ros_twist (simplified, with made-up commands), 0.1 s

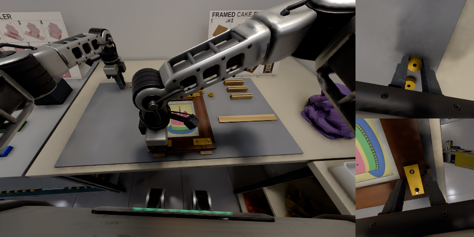R 281 59 58, 0 0 -100, -100 -9 0, 36. L 608 305 26, 0 0 -100, 100 9 0, 23. Base. Head 2 53. Camera 114 3 408, 60 2 -80, 4 -100 0

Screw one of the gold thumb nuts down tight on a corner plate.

right_twist: {linear: {x: 0.059, y: -0.067, z: 0.082}, angular: {x: 0.00, y: 0.00, z: 0.00}}
right_gripper: {position: 0.036}
left_twist: {linear: {x: -0.005, y: -0.009, z: 0.136}, angular: {x: 0.00, y: 0.00, z: 0.00}}
left_gripper: {position: 0.000}
cmd_vel: {linear: {x: 0.000, y: 0.000}, angular: {z: 0.00}}
head: {pan: 0.00, tilt: 0.00}
